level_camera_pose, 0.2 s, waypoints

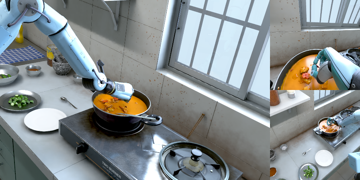R 32 628 1156, 9 80 60, 97 -20 12, 0, tips 18 36 107, 19 53 108, 6 44 65, -10 42 58, -22 41 53. Camera 827, 6 45 89, 99 -13 0
R508657539509580560597480512000t500500500i500500500m500500500r500500500l500500500

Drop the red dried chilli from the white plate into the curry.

R513659539510579560597479511000t501506497i501494496m500501499r500501498l500500499
